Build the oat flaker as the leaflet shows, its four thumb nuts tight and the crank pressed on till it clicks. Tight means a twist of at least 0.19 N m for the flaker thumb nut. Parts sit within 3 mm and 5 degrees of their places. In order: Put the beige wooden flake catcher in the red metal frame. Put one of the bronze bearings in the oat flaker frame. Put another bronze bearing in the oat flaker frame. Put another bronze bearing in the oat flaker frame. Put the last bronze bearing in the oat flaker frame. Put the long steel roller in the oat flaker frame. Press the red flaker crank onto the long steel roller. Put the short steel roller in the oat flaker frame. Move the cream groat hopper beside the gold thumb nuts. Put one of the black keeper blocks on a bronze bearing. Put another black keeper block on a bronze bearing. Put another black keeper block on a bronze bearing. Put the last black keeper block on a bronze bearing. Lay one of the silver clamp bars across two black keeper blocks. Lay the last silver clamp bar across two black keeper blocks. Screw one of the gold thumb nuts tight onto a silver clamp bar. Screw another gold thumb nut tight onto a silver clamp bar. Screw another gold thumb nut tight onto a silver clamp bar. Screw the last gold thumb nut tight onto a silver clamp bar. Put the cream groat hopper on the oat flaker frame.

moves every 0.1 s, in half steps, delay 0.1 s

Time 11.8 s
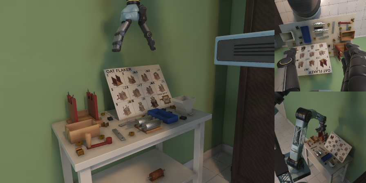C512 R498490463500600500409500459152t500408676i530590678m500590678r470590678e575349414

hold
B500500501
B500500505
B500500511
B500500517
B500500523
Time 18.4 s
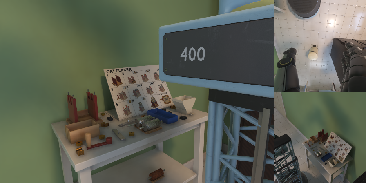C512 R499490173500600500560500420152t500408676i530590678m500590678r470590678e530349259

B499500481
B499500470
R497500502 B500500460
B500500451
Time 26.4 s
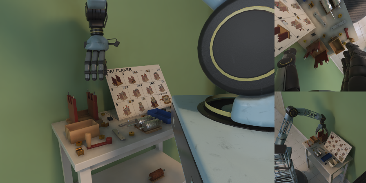C512 R455522466500600500493500400152t500408676i530590678m500590678r470590678e494397372

hold
R502502499
hold
hold
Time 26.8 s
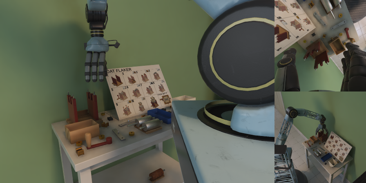C512 R455522466500600500493500400152t500408676i530590678m500590678r470590678e494397372

R500516500
R500536500
R500556500
R500566500502500499500
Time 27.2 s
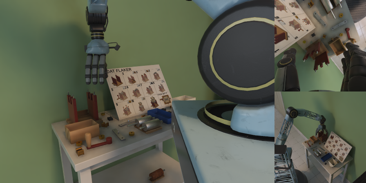C512 R455527466500600500493500400152t500408676i530590678m500590678r470590678e492399374

R501572497
R501574497
R500566500
R502556499
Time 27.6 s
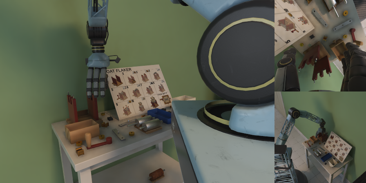C512 R455545466501600500493500400152t500408676i530590678m500590678r470590678e488405380

R505536501
R509520504
R512506509
R513500511e499502503
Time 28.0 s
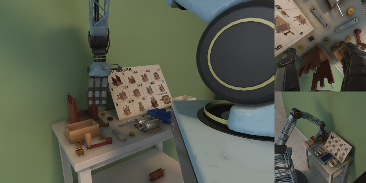C512 R457550467500600500493500400152t500408676i530590678m500590678r470590678e487407383

R520498514
R525500518
R529500520e521500520
R527500521e531498524
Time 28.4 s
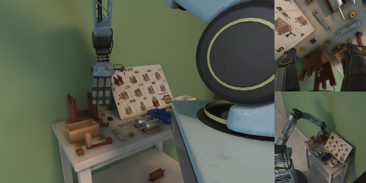C512 R461550470500600500493500400152t500408676i530590678m500590678r470590678e489407385

R529500520
R529500520
R526500519e523500519
R525500518e531498521
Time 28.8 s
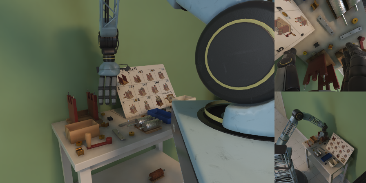C512 R468550475500600500493500400152t500408676i530590678m500590678r470590678e495407389

R515498510t500499500e522498513
R501498502
R496500498
hold
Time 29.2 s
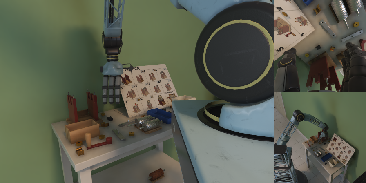C512 R469550476500600500493500400152t500407676i530590678m500590678r470590678e497407391

Rt500501500
hold
R499496498
R495486496
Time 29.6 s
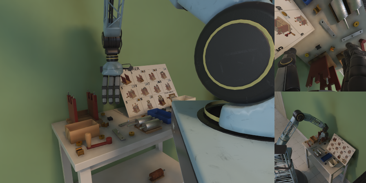C512 R469549476500600500493500400152t500408676i530590678m500590678r470590678e497407391

R491474494
R488468491
R489472493
R494482494
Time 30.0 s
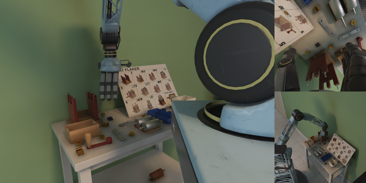C512 R467543474500600500493501400152t500408676i530590678m500590678r470590678e498404387

R499494498
hold
hold
hold
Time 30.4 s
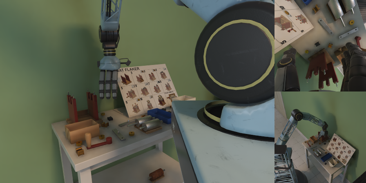C512 R467543474500600500493500400152t500408676i530590678m500590678r470590678e498404387

Ri500506497r500506497
Ri500517492r500517492
Ri500522488r500522488
Ri500522487r500522487
Ri500517488r500517488
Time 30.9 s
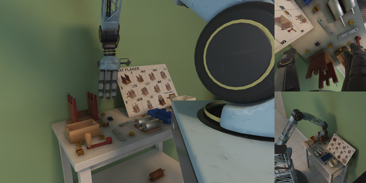C512 R467543474500600500493500400152t500408676i530611668m500590678r470611668e498404387

Ri500514489r500514489
hold
hold
R503498477500494500500t500502500m500499500
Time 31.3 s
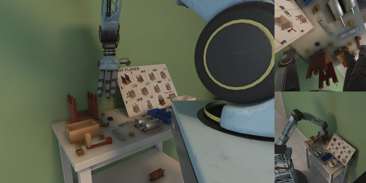C512 R467543474500600500493500400152t500407676i530624658m500590678r470624658e498404387

R505500450500486500500t500505500m500495500
R501510420500472500500t500508500m500492500
R495524403500460500500t500510500m500490500e540468478
R480540397500450500500t500511500m500490500e552478501
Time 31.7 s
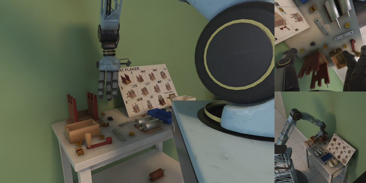C512 R467545461500600501509501400146t500414676i530625657m500583679r470625657e503398382

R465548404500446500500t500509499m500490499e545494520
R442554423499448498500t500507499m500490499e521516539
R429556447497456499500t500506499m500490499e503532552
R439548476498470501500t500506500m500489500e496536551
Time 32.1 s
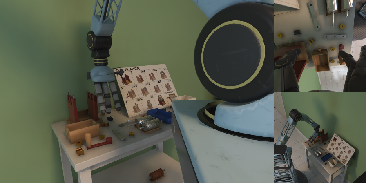C512 R455557441501600501550500413120t500425676i530625657m500569678r470625657e508400389

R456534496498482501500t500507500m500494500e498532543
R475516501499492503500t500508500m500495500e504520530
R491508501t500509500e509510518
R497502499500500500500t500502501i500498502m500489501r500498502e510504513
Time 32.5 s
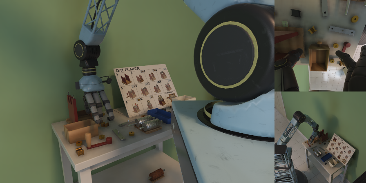C512 R449562441500600500557500418105t500433676i530625657m500562678r470625657e508405395

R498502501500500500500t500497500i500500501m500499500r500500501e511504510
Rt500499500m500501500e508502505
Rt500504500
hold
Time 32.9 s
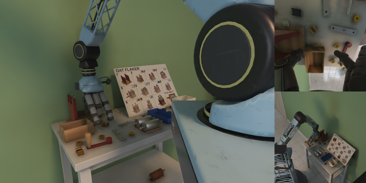C512 R449563441500600500557500418104t500432676i530624658m500559678r470624658e509405397

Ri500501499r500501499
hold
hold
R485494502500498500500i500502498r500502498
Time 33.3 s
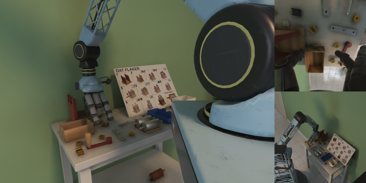C512 R448563441500600500557500418100t500437676i530623658m500560678r470623658e509405397

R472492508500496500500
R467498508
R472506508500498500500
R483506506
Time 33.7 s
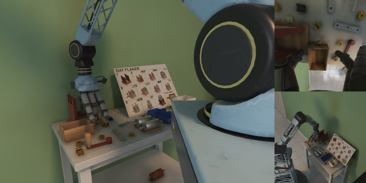C512 R442562443500600500559500419100t500437676i530623659m500560678r470623659e507408398

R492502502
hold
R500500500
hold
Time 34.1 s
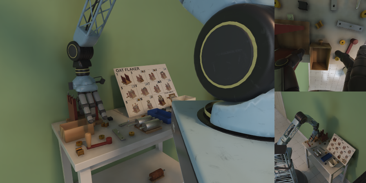C512 R441563443500600500559500419100t500437676i530623659m500560678r470623659e506408398

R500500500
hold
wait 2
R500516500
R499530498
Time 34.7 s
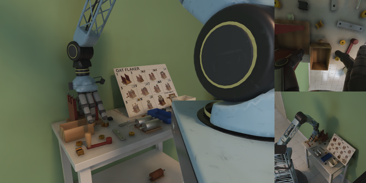C512 R441565443500600500559500419100t500437676i530623659m500560678r470623659e505409399

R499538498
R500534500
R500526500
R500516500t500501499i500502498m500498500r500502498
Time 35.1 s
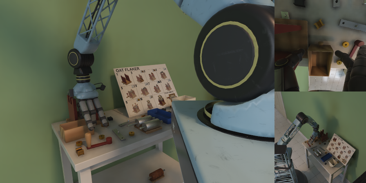C512 R441571443500600500559500419100t500437676i530623659m500560678r470623659e503413402

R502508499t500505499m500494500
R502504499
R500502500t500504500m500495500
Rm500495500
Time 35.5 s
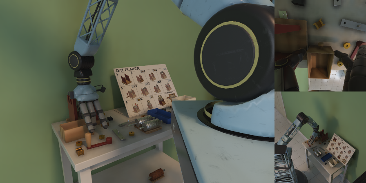C512 R441573443500600500559500419091t500441676i530622659m500555678r470622660e502414402

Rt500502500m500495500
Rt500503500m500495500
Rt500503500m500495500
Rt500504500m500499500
